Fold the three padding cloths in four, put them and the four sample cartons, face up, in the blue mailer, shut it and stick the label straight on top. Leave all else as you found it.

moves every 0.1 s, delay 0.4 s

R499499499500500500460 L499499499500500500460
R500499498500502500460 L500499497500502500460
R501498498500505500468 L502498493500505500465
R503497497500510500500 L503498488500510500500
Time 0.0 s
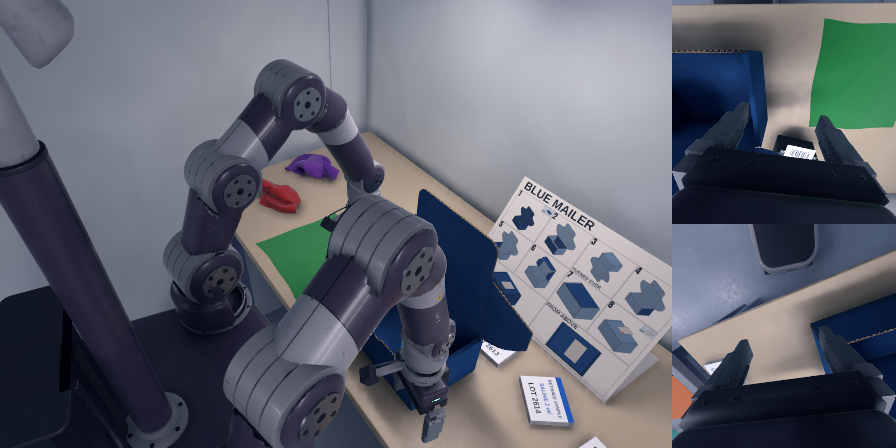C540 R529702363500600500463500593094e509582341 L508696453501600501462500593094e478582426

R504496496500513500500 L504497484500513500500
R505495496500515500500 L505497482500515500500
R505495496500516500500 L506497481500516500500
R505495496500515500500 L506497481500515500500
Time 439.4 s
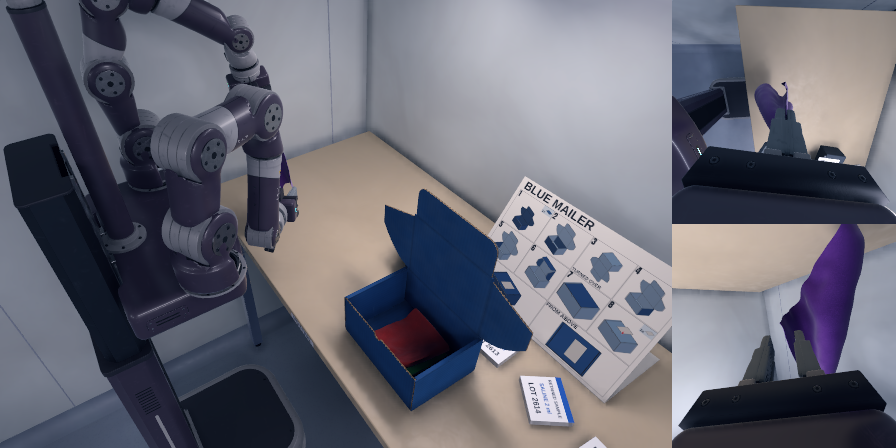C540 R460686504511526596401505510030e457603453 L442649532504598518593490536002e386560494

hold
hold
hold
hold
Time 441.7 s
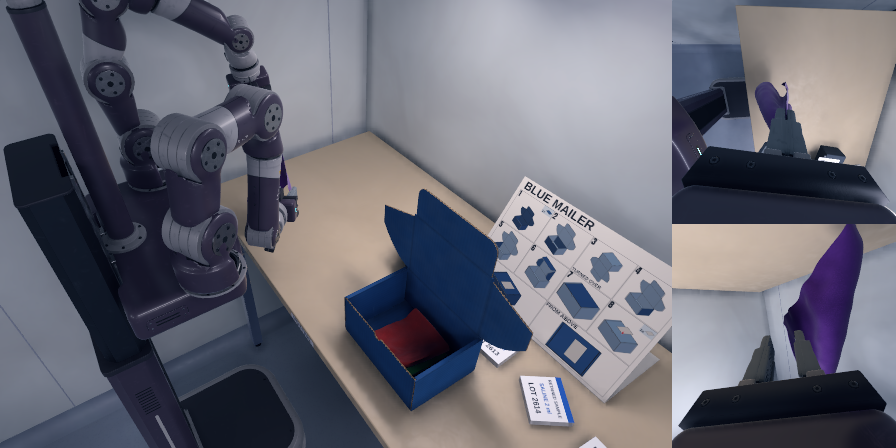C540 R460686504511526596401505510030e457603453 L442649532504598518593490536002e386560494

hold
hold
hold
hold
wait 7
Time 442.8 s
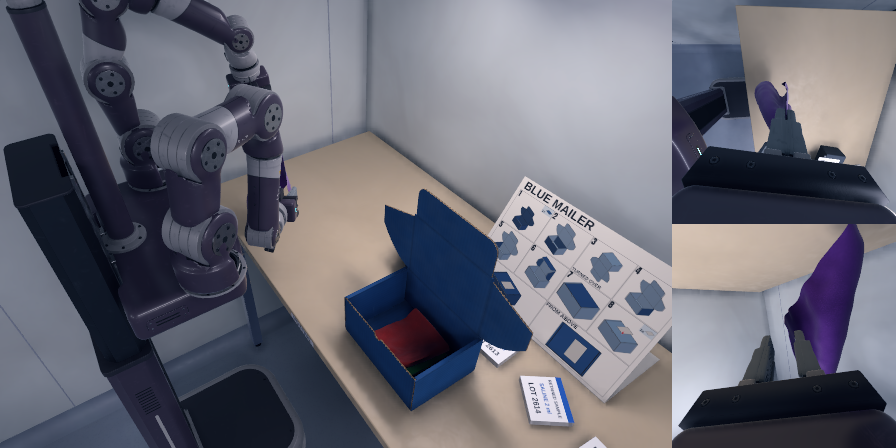C540 R460686504511526596401505510030e457603453 L442649532504598518593490536002e386560494

hold
hold
hold
hold
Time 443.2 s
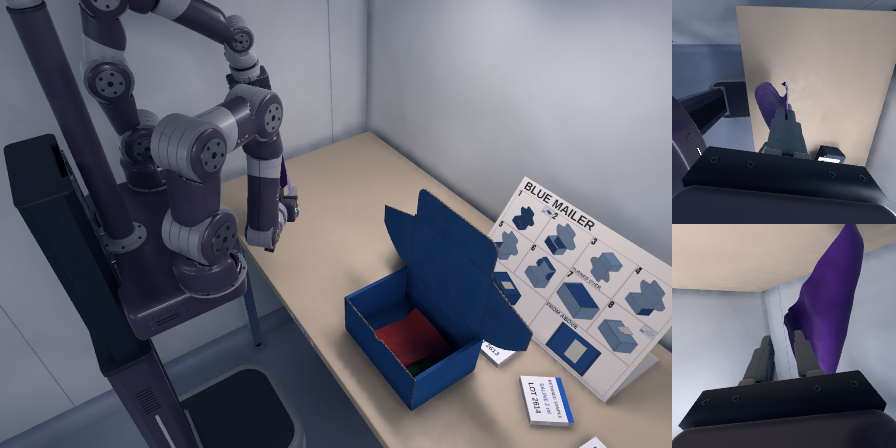C540 R460686504511526596401505510030e457603453 L442649532504598518593490536002e386560494

hold
hold
hold
hold
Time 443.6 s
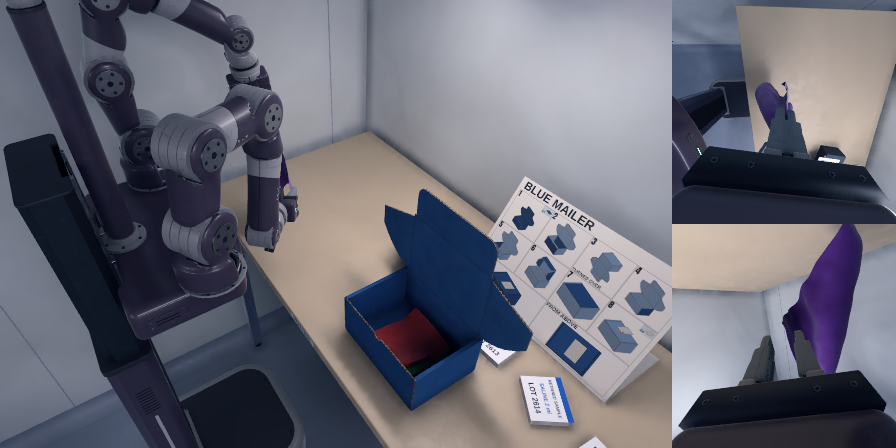C540 R460686504511526596401505510030e457603453 L442649532504598518593490536002e386560494

hold
hold
hold
hold
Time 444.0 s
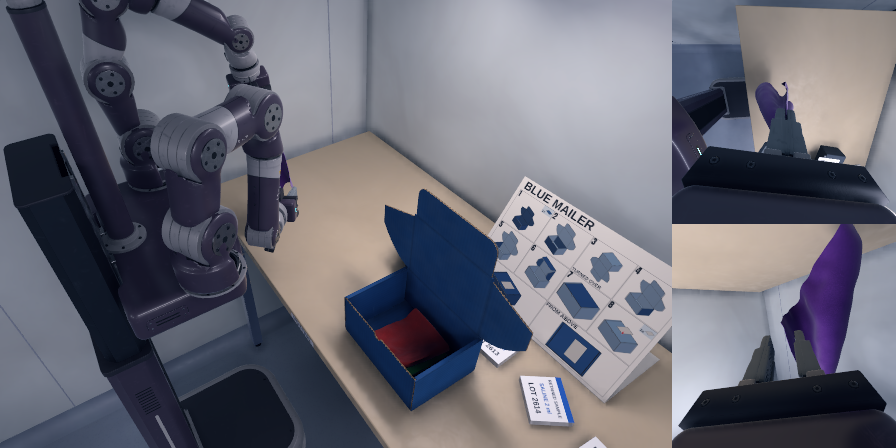C540 R460686504511526596401505510030e457603453 L442649532504598518593490536002e386560494

R500501503 Le498506499
R500502508
R500503513
R501504516
R501506517
R501506517
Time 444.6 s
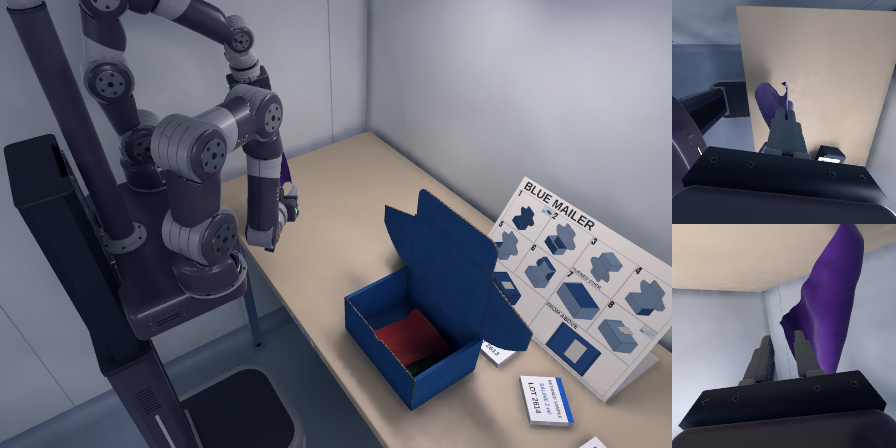C540 R460687505511526596401505510030e456604453 L442650532504598518593490536002e385561493

R501504513
R500502509
R500501504
hold
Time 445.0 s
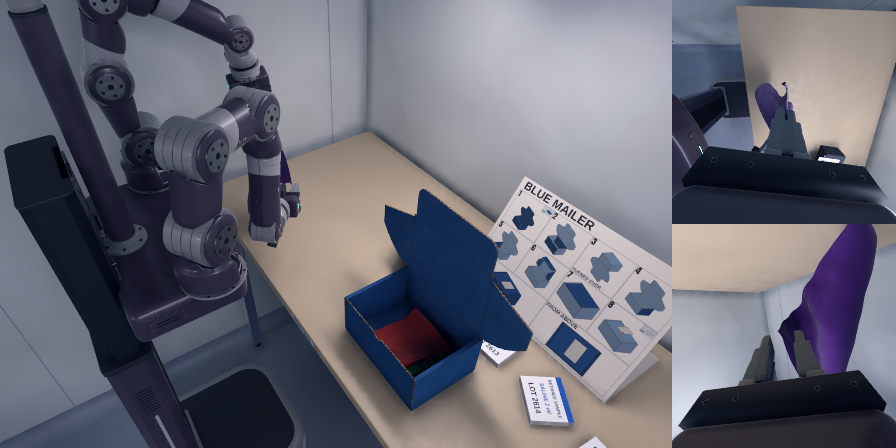C540 R461689512511526596401505510030e455606457 L442649532504598518593490536002e385562493

R500499499
hold
hold
R500499499500500499470
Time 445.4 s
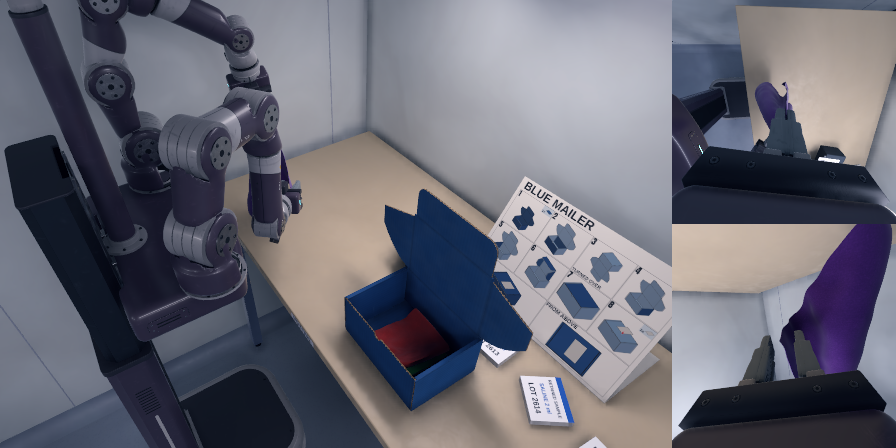C540 R461690516511526596401505510030e454607459 L442649532504598518593490536002e385562493

hold
hold
hold
hold
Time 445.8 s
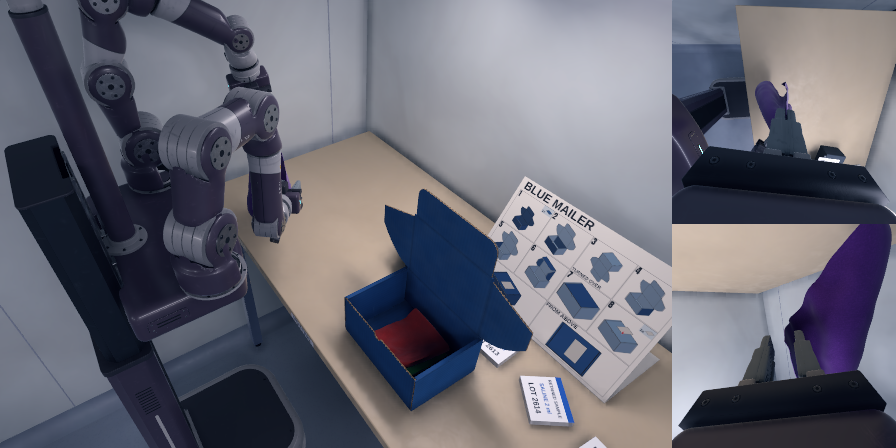C540 R461690516511526596401505510030e454607459 L442649532504598518593490536002e385562493

hold
hold
hold
hold
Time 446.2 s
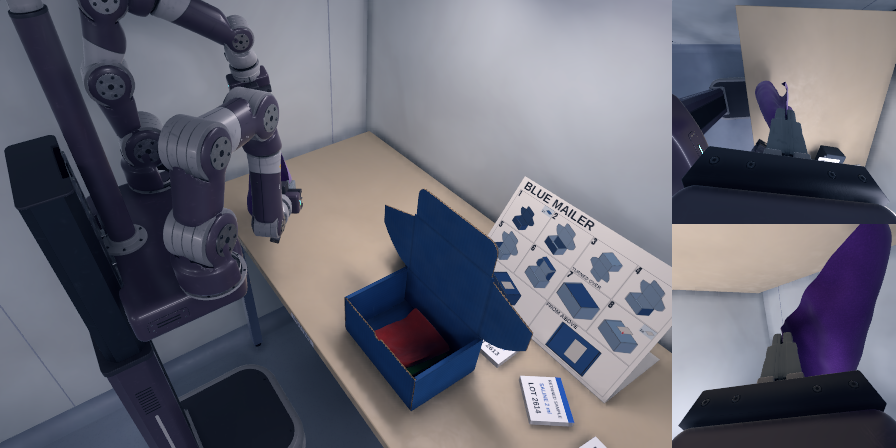C540 R462690516511526596401505510002e454607459 L442649532504598518593490536002e385562493

hold
hold
hold
hold
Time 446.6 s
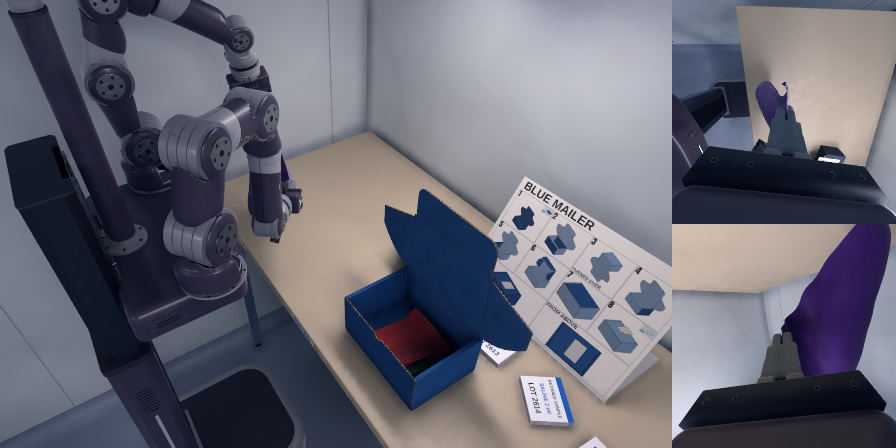C540 R462690516511526596401505510002e454607459 L442649532504598518593490536002e385562493

hold
hold
hold
hold
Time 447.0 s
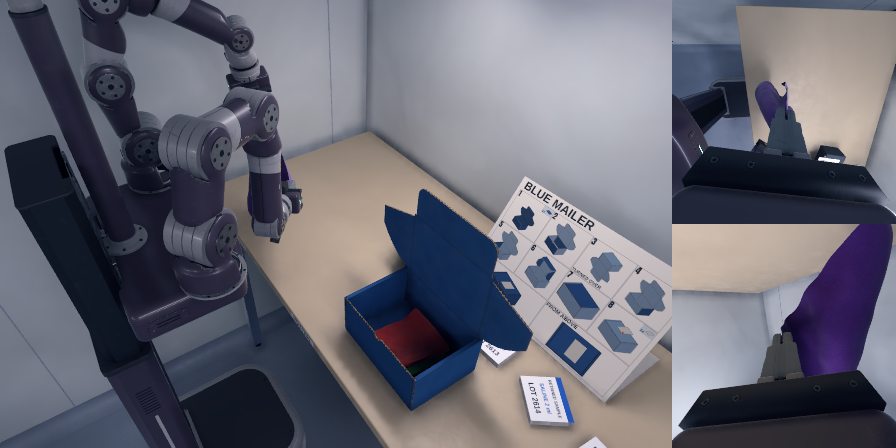C540 R462690516511526596401505510002e454607459 L442649532504598518593490536002e385562493

hold
hold
hold
hold
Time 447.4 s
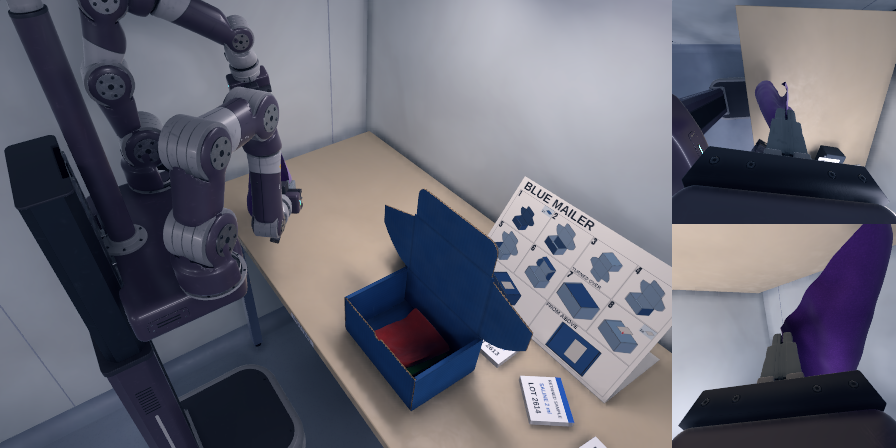C540 R462690516511526596401505510002e454607459 L442649532504598518593490536002e385562493

hold
R503496494497502500500 L499500499
R506491488493503500500 L499502499499499500500
R509487483490505499500 L499503499499498499500
R512484480487506498500 L498504499499498499500
R511482479485506498500 L497505498498498499500
R509482480484505497500 L498506498498497499500
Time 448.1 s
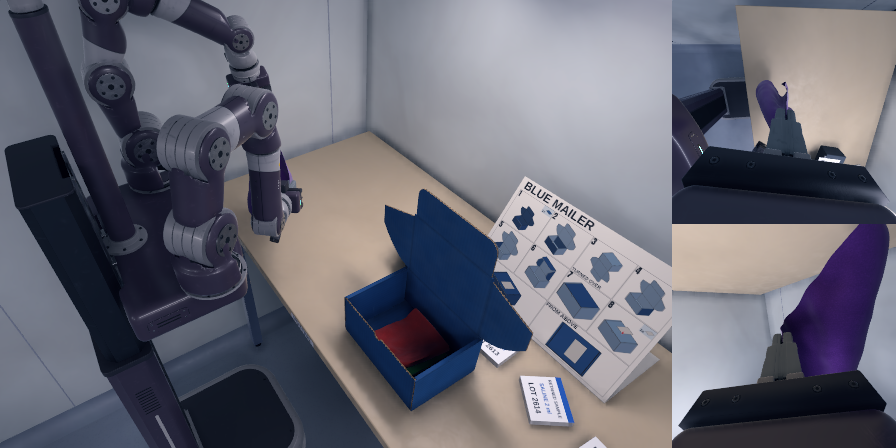C540 R462689515513529595401506512002e454605458 L441650532504598517593490536002e385562493

R507482482484504496500 L498507499498497500500
R506483483484504496500 L497507500497497500500
R505484484484503495500 L498507499497497499500
R503485485484502496500 L498507499497498499500
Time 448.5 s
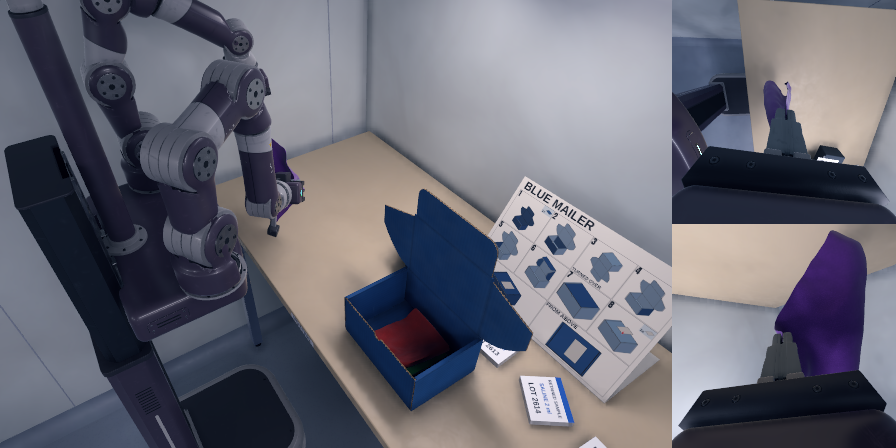C540 R467682506521547586402511518002e451590448 L441652532505599515591490540002e386562494

R501487487484499498500 L498506499498498500500
R500489490484496500500 L498505499498498500500
R500490491485494501500 L498504499498498500500
R500491491485493501500 L499504500498498501500
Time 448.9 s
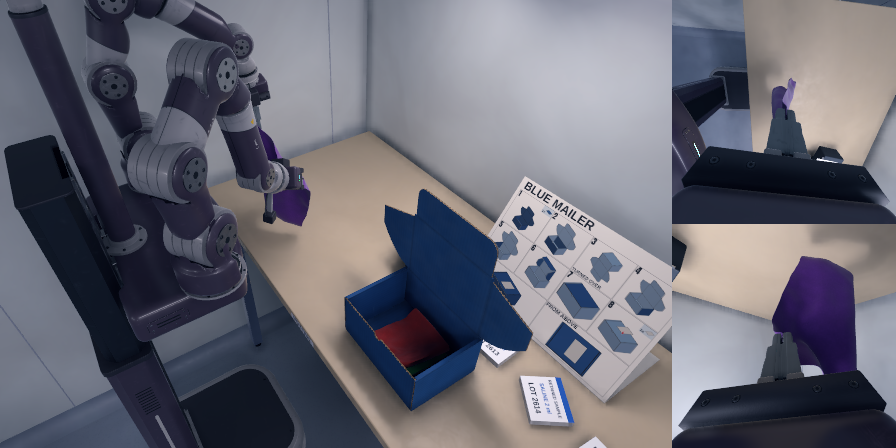C540 R469676499527562573404520519002e444575435 L440655532505599511590491544002e387562495

R501492491484494500500 L499504499
R501492491484494500500 L498503499499498500500
R500493492485493501500e500497499 L498503499498498500500e505496504
R499494493485493501500 L498503499498498501500
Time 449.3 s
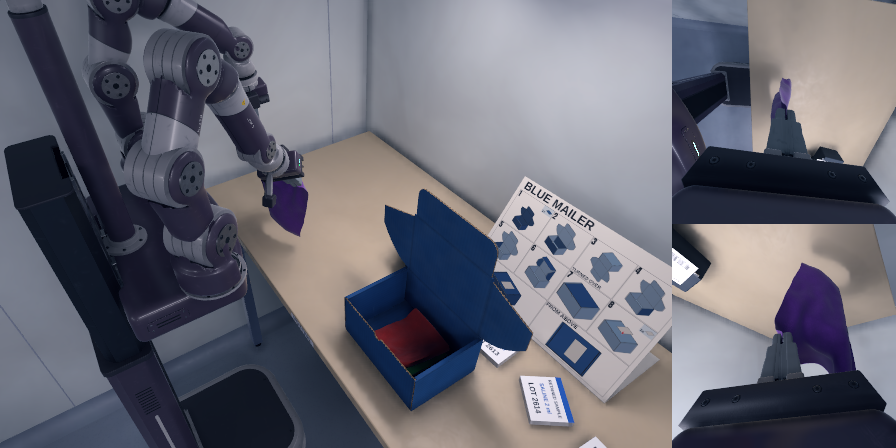C540 R469670494523579557403524507002e440568426 L439658532504600507588493547002e389563496

R499494494486491501500 L499503499
R499495494488489502500 L499503499499499500500
R498495494489488503500 L498503499498498501500
R498495495489488503500 L498503499
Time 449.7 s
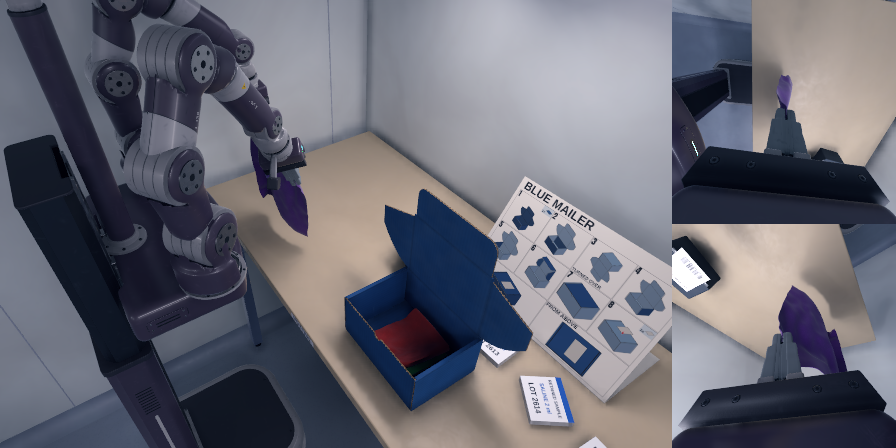C540 R468667490517591539403522492002e439566424 L438660532503600505587495549002e390562497

R498496495489488503500 L498502499499498501500
R498497495489488502500 L498502499
R499497495489488502500 L498502499499499501500
R499497495490488502500 L498502498498498501500
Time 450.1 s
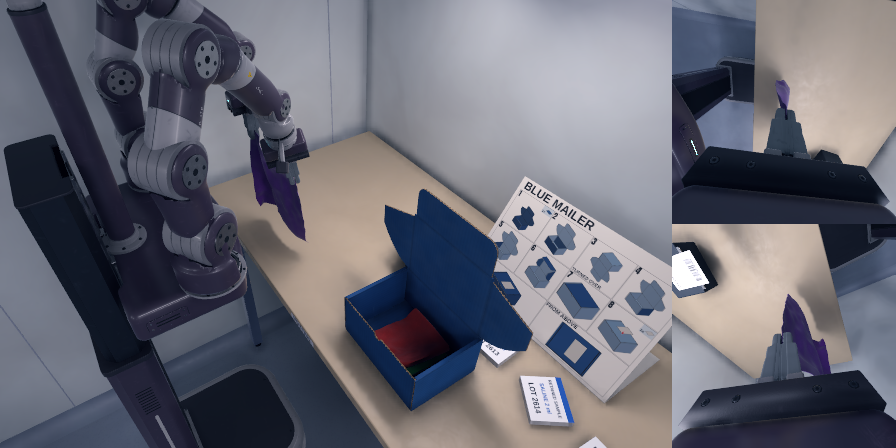C540 R468665488510596525405517475002e440565426 L438661531502600503586497551002e392562499

R498499496492490502500
R498499497494493502500 L499501499
R499499498496497501500
hold
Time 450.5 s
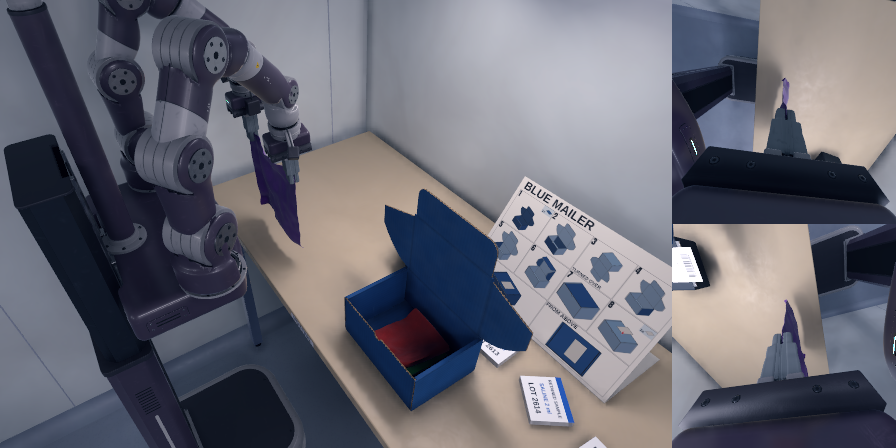C540 R467664485502600508412506454002e442565430 L437663531500600501585499553002e393562499

hold
hold
L500499499
hold
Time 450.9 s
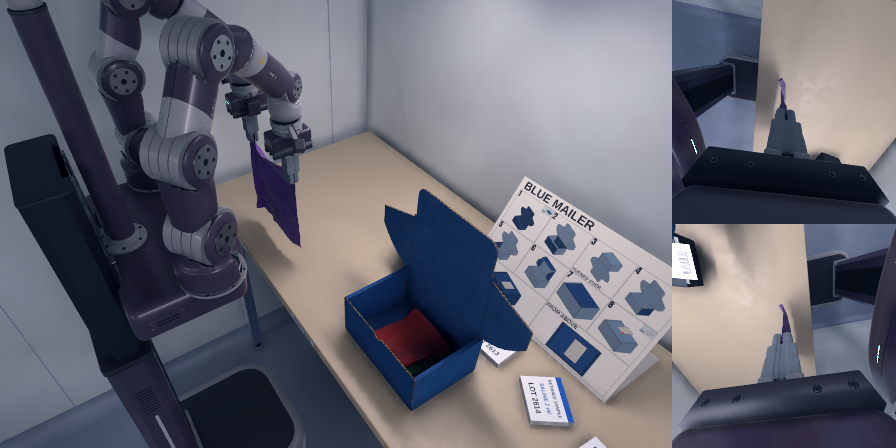C540 R467664485499600500416500446002e444566434 L437664531500600500584500554002e394562500

hold
hold
hold
hold
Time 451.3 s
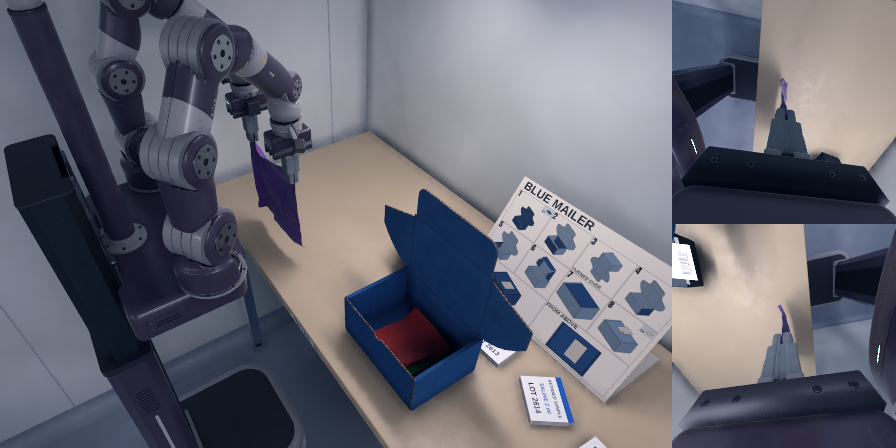C540 R467664485500600500416500446002e444566434 L437663531500600500584500554002e394562500

hold
hold
hold
hold
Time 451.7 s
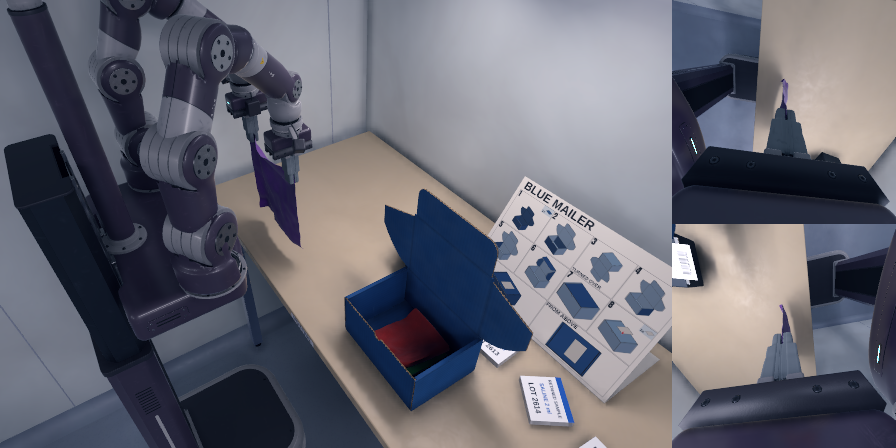C540 R467664485500600500416500446002e444566434 L437663531500600500584500554002e394562500

hold
R493500494499499501500 L493499494499499502500
R485500488498499503500 L484500489498499503500
R477502481497500505500 L475502483497500505500
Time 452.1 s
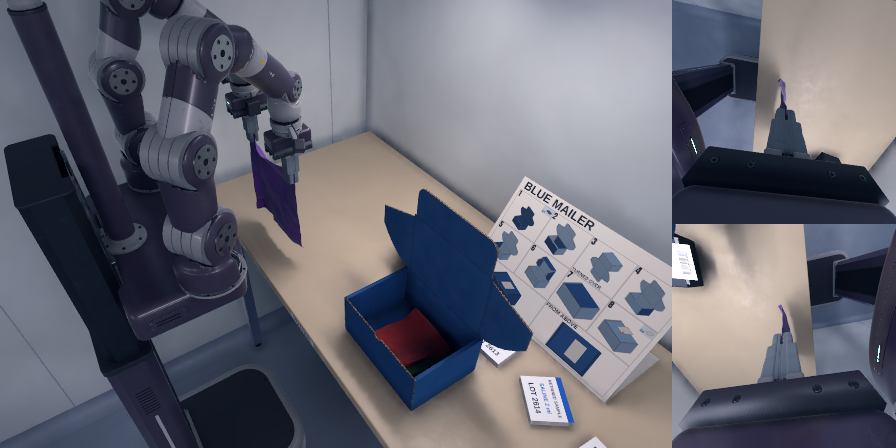C540 R467664485500600500416500446002e444566434 L437663531500600500584500554002e394562500

R471504476496500506500 L469504479495500507500
R468507476495500507500e495495495 L467507477495500508500e496501497
R469511477494500508500 L468511478494500508500e498498499
R473518480494499509500 L472517481494500508500
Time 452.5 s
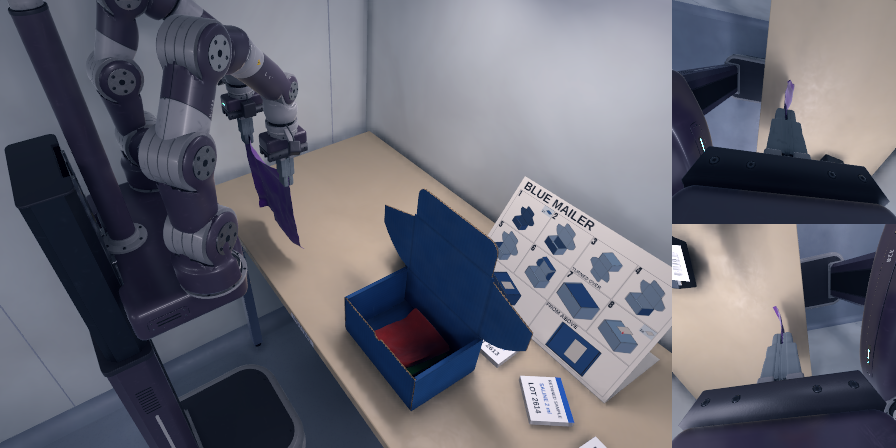C540 R462664482497600498416496446002e443566432 L432664528497600498584503554002e392562499

R477524483495499509500 L476524484494500509500
R484529488495500508500 L484529488495500508500
R491533493495501507500 L491532493496500506500
R496536497496501506500e514517537 L496535497497500505500e519508514
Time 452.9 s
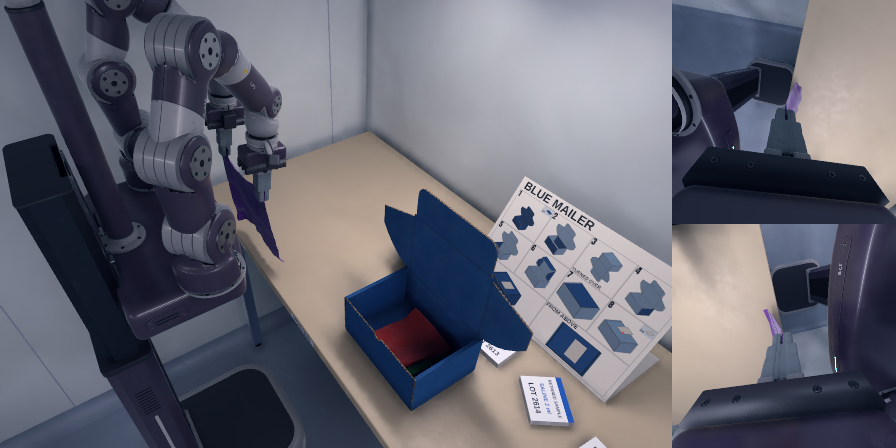C540 R449669472487599491417484446002e440564430 L418668519486599491583517553002e389561496

R499537500498500504500e509510523 L499536499497499504500e535522527
R501537500498500504500e515525532 L500536500497500504500
R502537500498500504500e517525536 L501536500498500503500
R504537502498500503500e516526534 L504536502499500502500
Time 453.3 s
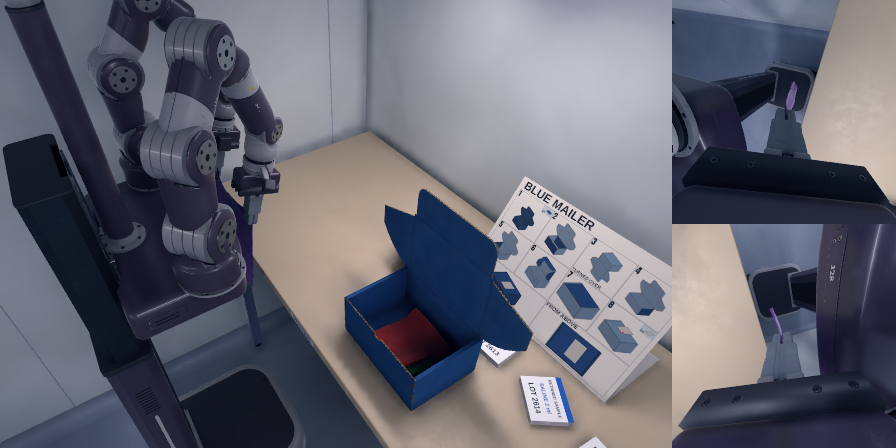C540 R442682468475596483420470448002e443569440 L412682515475595484580530552002e399565504

R506535504499500502500 L506534504499500502500
R510533506499500502500 L510532506499500502500
R515530509 L515530509
R521526513500500501500 L520526513500500500500
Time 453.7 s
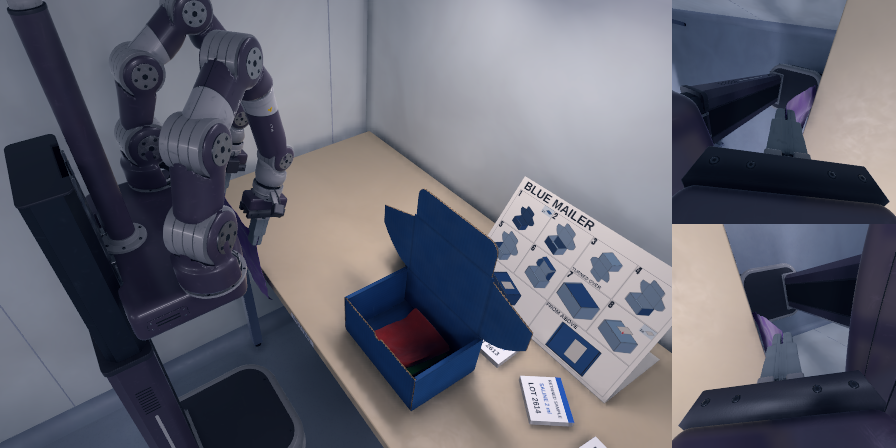C540 R443699468470593480422464449002e450579455 L412699515469593479578537551002e416576516

R524523516 L523522516500500500500
R526519517 L526518517
R527515519501501498500 L528515518501500499500
R529512519 L529511519502500498500
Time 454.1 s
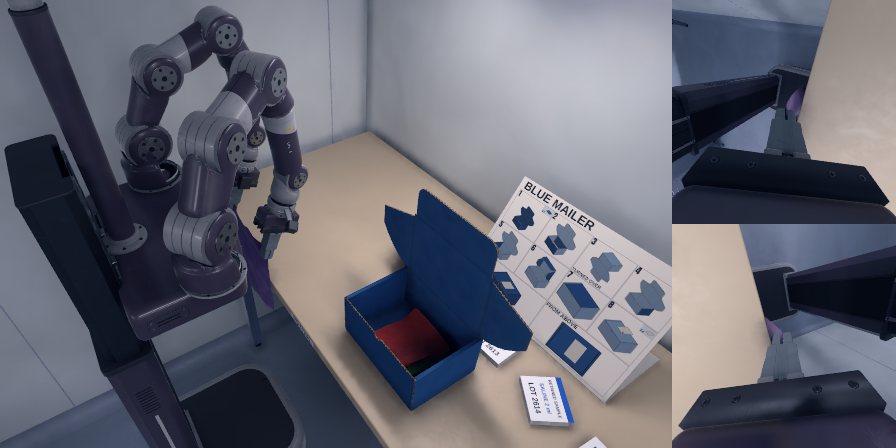C540 R448713472467592478423460450002e458593466 L418714519466591478577541550002e428591525

R530509520502500498500 L530508520502500497500
R531505521503500497500 L531505521502500497500
R531502521503500496500 L531503521502500496500
R532500521503500494500 L532501521503500495500
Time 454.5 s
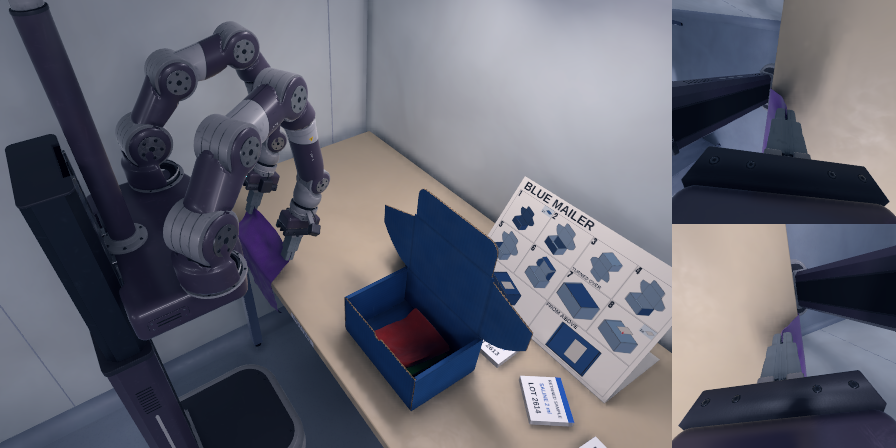C540 R459721479466592478423460450002e467603471 L428721526466591478577541550002e435601529

R532499521504500493500 L532499521504500494500
R532498522505500494500 L532498521505500493500
R532497522505500494500 L532498521505500494500
R532497521504500493500 L532497521505500493500
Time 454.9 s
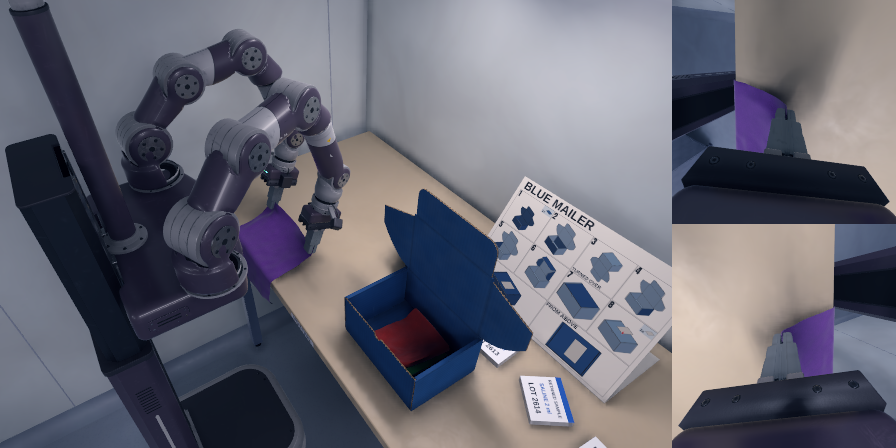C540 R475724489471594481421465449002e473609472 L444724536471594481579535551002e438606531

R532497522505500492500 L532497521505500493500
R532496522506500492500 L532496522505500492500
R532495522506500492500 L532496522506500492500
R532494522506500491500 L532495522506500492500
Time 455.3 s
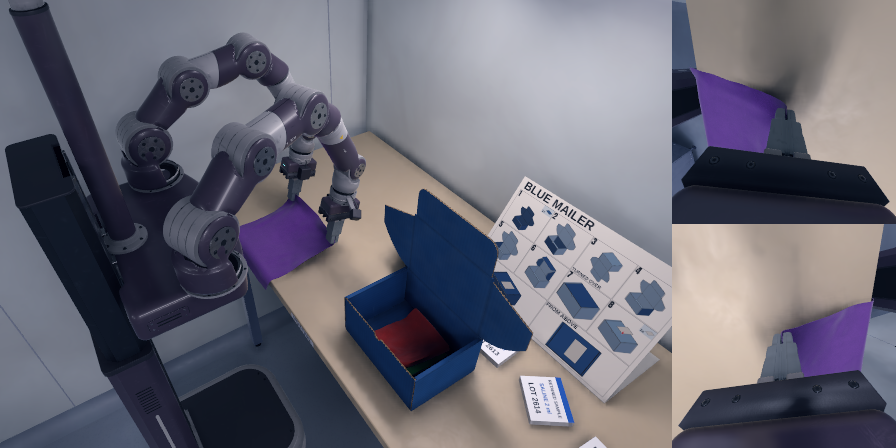C540 R490723499479597487419476447002e476612472 L459723546479597487581525553002e441609532

R531493521506500491500 L531494521506500492500
R525494517505500493500 L525494517505500493500
R517495512503500495500 L517495511503500495500
R509497506 L509497505502500497500
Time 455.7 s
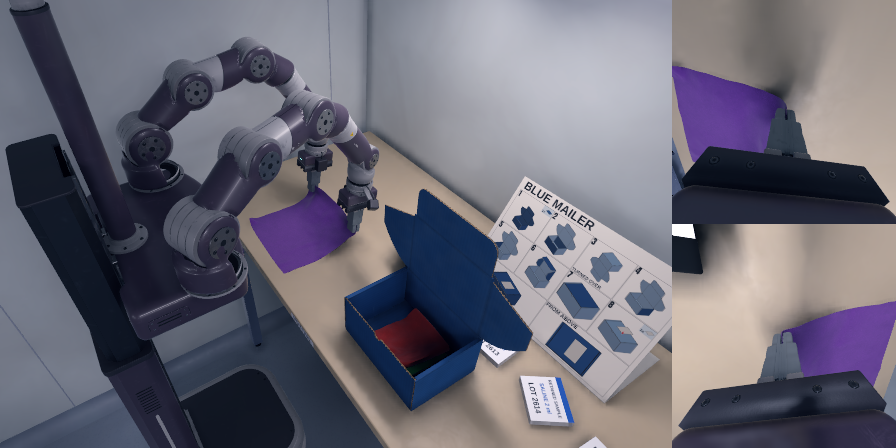C540 R505722508491599494417489446002e479616472 L474722555490599494583512554002e442611533

L502499501
hold
R499498499501500499500 L499499499500500499500
hold
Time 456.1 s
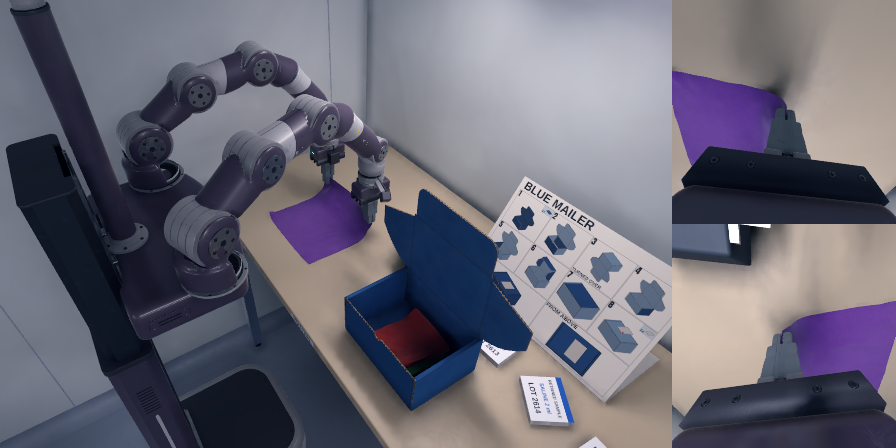C540 R514720515499600499416499446002e481619473 L484720562498600499584502554002e444614534

hold
hold
hold
hold
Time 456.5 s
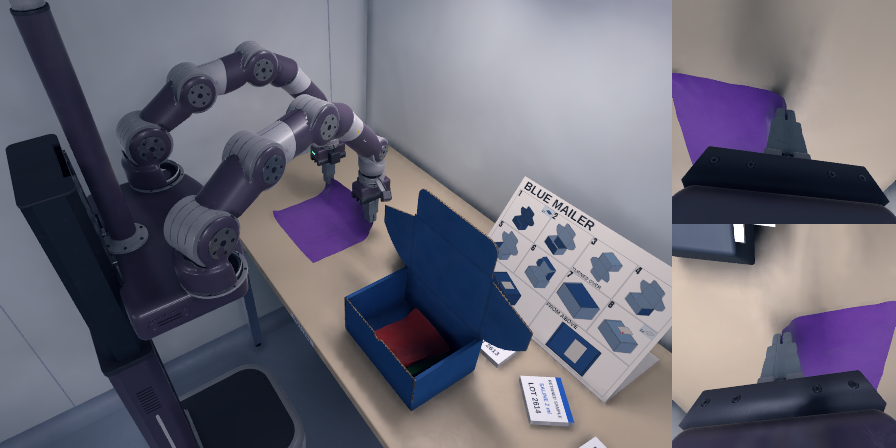C540 R515719515500600500416500446002e481619473 L484720562500600500584500554002e444614534

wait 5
R496495496501500499500 L496493496502500499500
R492490493503500498500 L491488493503500497500
R486486490505500497500 L485484489504500495500
R480485487506500496500 L479484486505500494500
R477489484507500495500 L476488484505500493500
R476494483508500495500 L475494484505500493500
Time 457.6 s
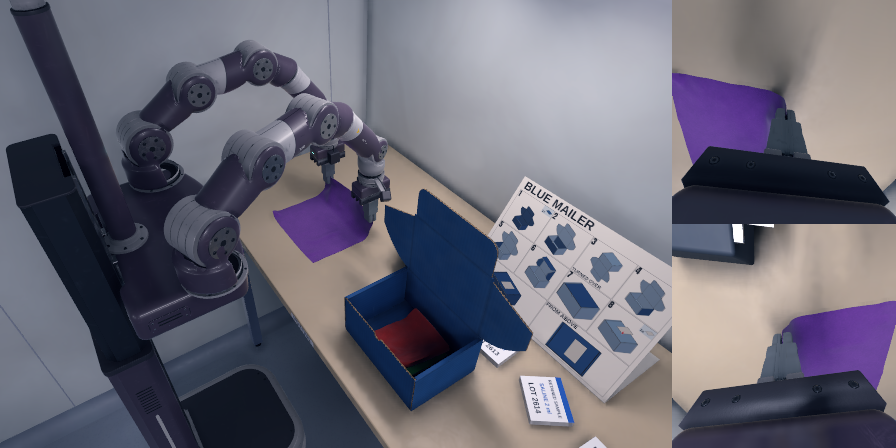C540 R514719515501600501416501446002e481617472 L484719562500600501584499554002e443612533

R479497485507500496500 L479497486505500494500
R483498487505500497500 L483498488504500495500
R484499488505500497500 L484499488503500495500
R481502487506500497500 L480503487505500494500
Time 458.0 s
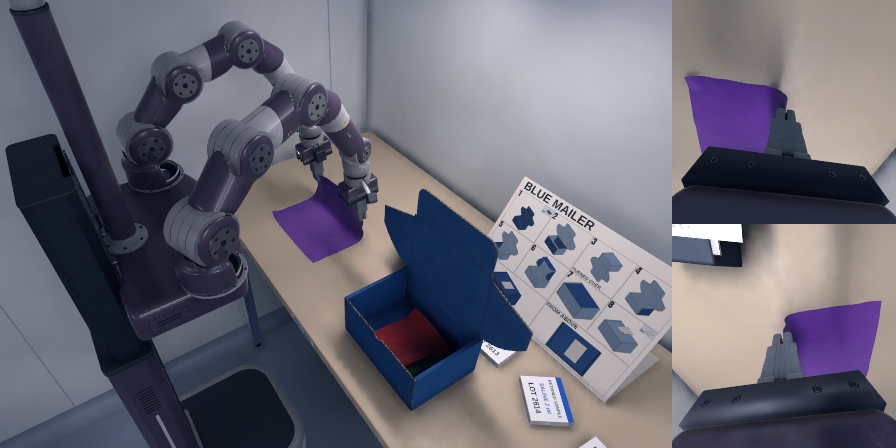C540 R507714510508599510417512446002e475604468 L475713556510599507583487554002e436600529

R478506485508500496500 L477507485506500493500
R477511484508500496500 L477511485506500493500
R477515485508500496500 L478514485506500493500
R479517486509500496500 L480517486506500493500
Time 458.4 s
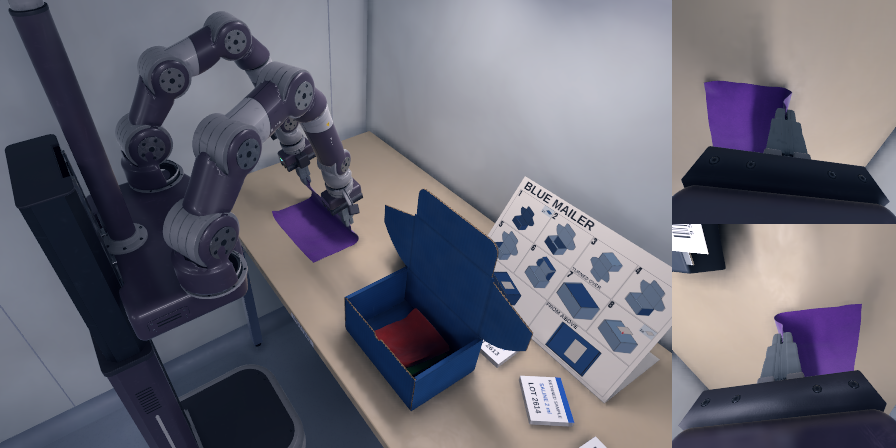C540 R498713504514597519418522448002e470597464 L467713551519597514582476553002e431594526

R481519486509499496500 L481519487506500493500
R482521487508499497500 L482520487506500493500
R483520488507500498500 L483520487505500494500
R486516489505500499500 L486517490
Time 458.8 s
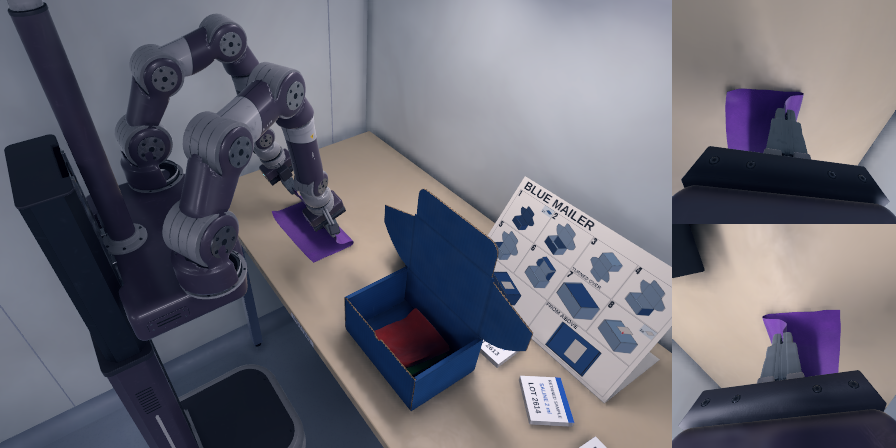C540 R490717499519594529419532451002e466598464 L458717546529594521579465551002e430596525

R490512492 L489513492501500499500
R494507495 L494507495
L498502498
Le519508515
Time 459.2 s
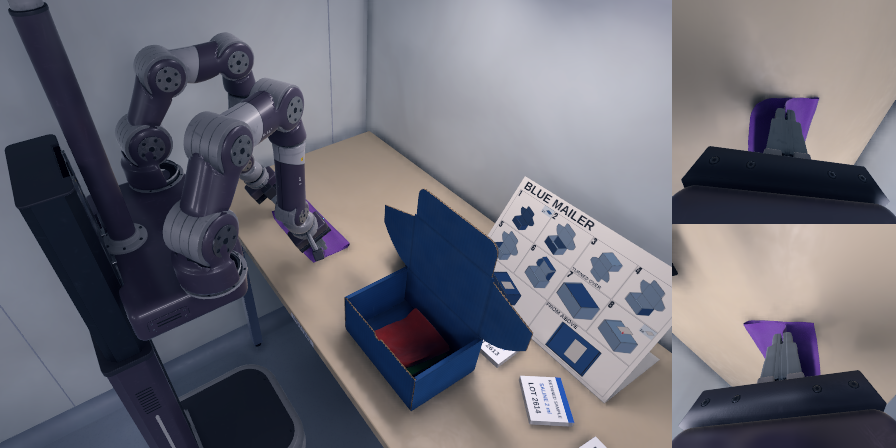C540 R480727493524588542421543456002e465608467 L449727540539587529574451547002e432608527

Le519507516
Le519507516
Le519507516
hold
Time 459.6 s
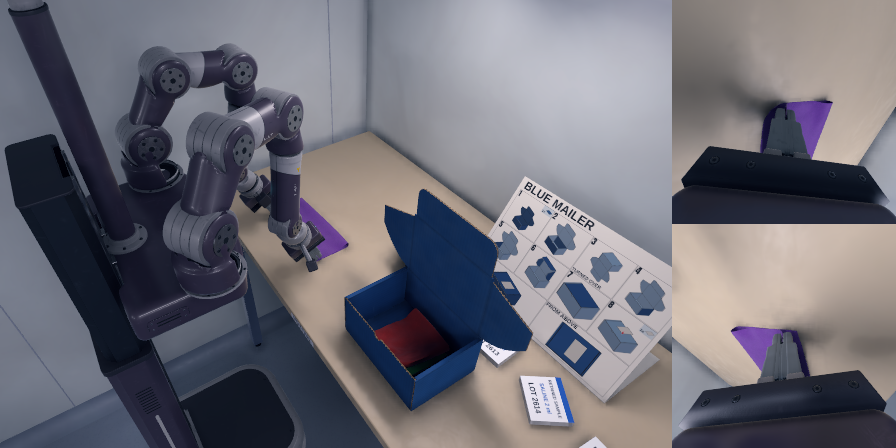C540 R477731491524587543422544456002e464612468 L446731538540587530573451547002e433613528

hold
R500499499501500500511 L499499499500500499511
hold
L499499499501500500500
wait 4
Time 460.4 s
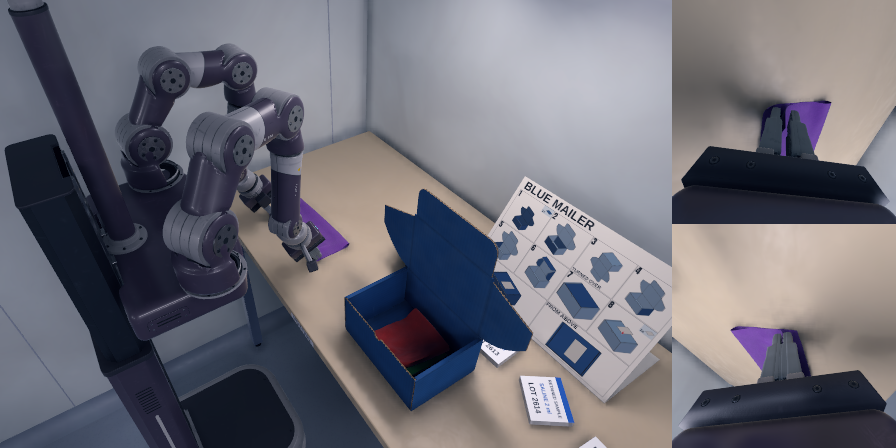C540 R478731491524587544422544456002e465612468 L446731538540587530573450547013e432613528

hold
hold
hold
R497493496 L497493497
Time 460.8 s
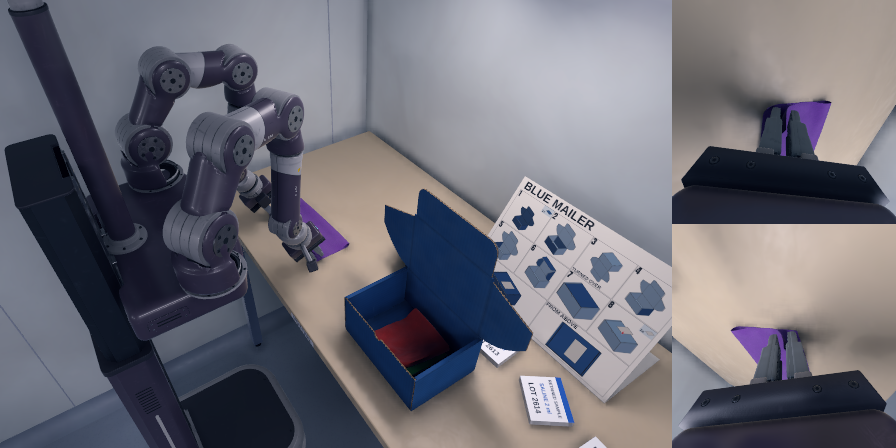C540 R478731491524587544422544456013e465612468 L446731538540586530573450546013e433613527

R495486493499500500500 L494486495
R493478489 L491479492499500500500
R492473486 L489474490
R493475486503500502500 L491474491499501501500
R496479488506501504500 L497477492497501502500
R499484491509502507500 L505482494495501503500
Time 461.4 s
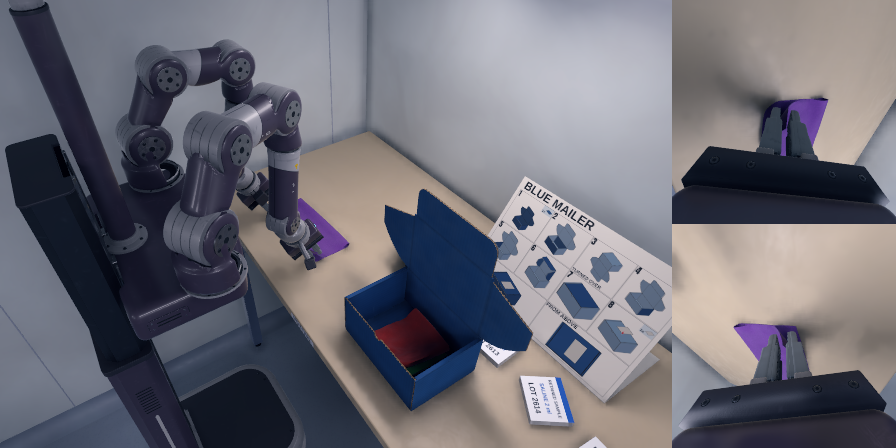C540 R476727489524587543421544456013e464609467 L444727537540587530573450546013e432610527

R501487492511502509500 L513486495494501503500
R502490492512502510500 L519489494494501503500
R502491492513503510500 L522491493494502503500
R502491493513503510500 L523493493494502504500
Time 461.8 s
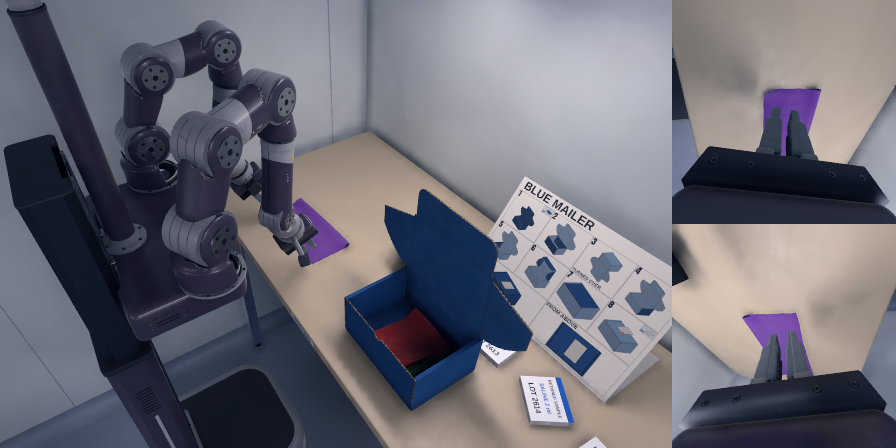C540 R474716484522585548419543460013e463599460 L442716533539588526575453547013e427598523

R501491495513503510500 L523496493494501504500
R502491496513503509500 L526498493494500506500
R503491496512504508500 L528500494495501509500
R503492496511504507500 L527500494496501509500
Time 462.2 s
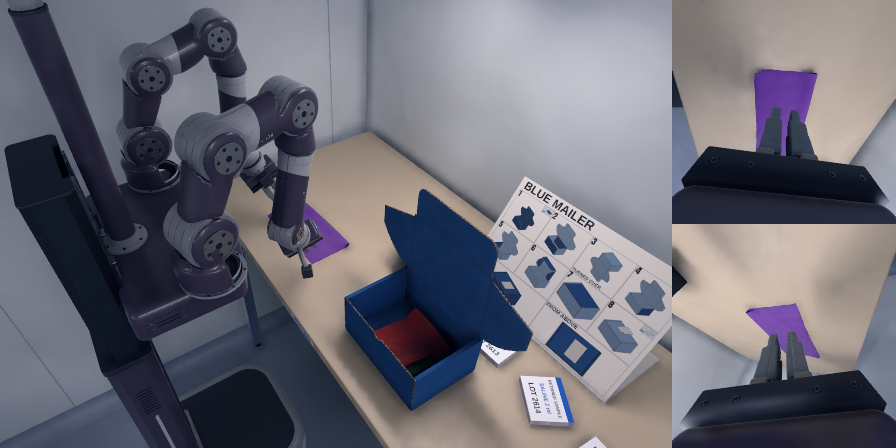C540 R475712481512577563412538471013e473599451 L450712531534592517578462549013e426590519

R502493497510503506500 L525499494496500507500
R501493498509503507500 L525499493496500507500
R502493498510504507500 L527500490496500508500
R502493499511504507500 L528500488496500508500
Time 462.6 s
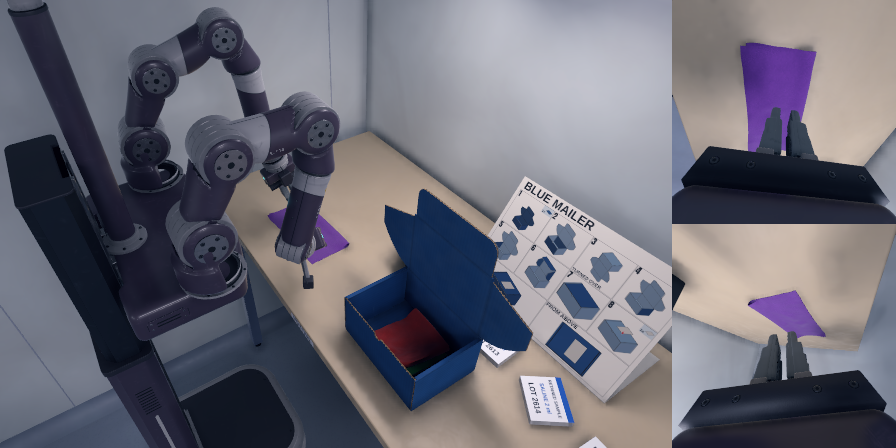C540 R476708479507565576406531482013e483603442 L462712528523597510582475551013e431589515

R502493499512504508500 L526500487496500508500
R501493500513503509500 L523502485496500506500
R501493500513503509500 L521506485498500503500
R500493501513503508500 L519510485499500502500
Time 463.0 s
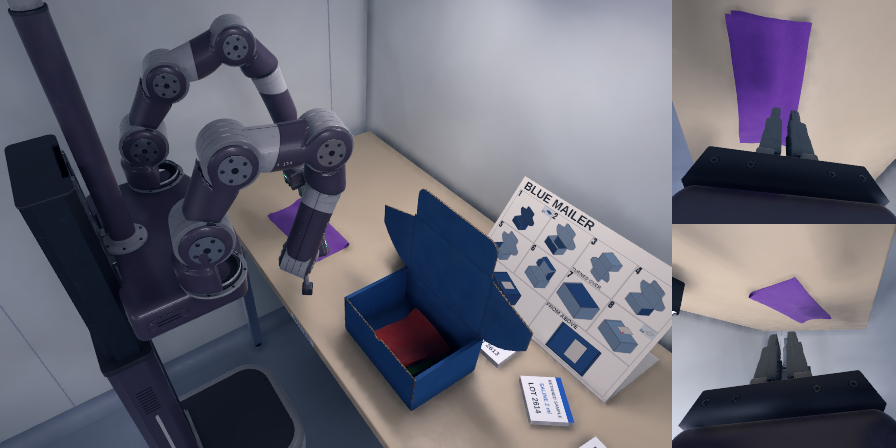C540 R477706478505555583403524490013e489607435 L473712525513599505584487552013e438592512

R500493501513504508500 L517512484
R501494501512503508500 L514512486499500501500
R500496501509502506500 L509510489
R499497500505502503500 L505506493500500500500
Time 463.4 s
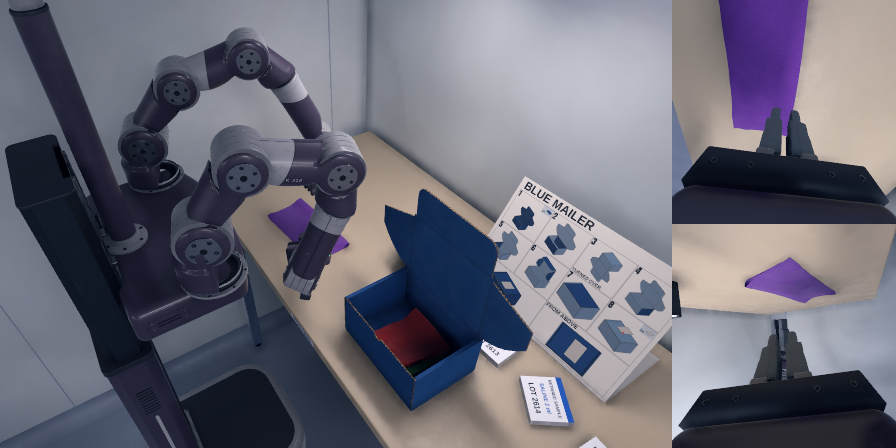C540 R478703478504537593401511500013e494615429 L485714517502600501585498553013e445598508

R498498500502501501500 L501502497
R498499500501500500500
hold
hold
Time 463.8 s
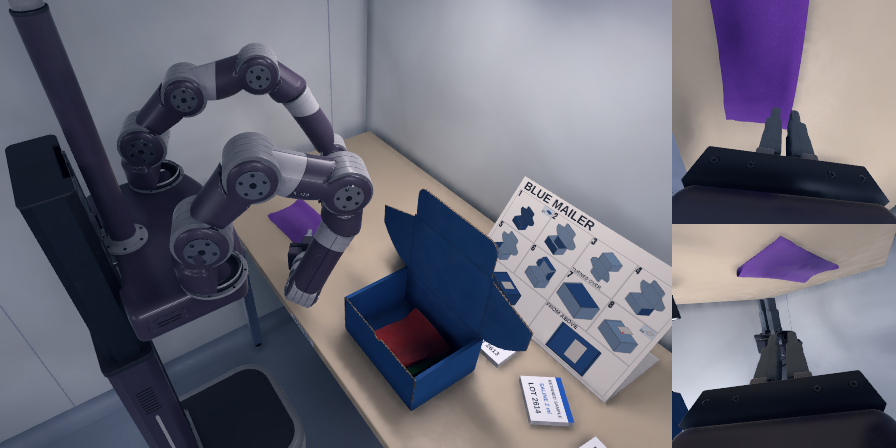C540 R479701478505522597400501505013e497623426 L490719511500600500585500553013e451605505

hold
hold
R499499502
L498499501
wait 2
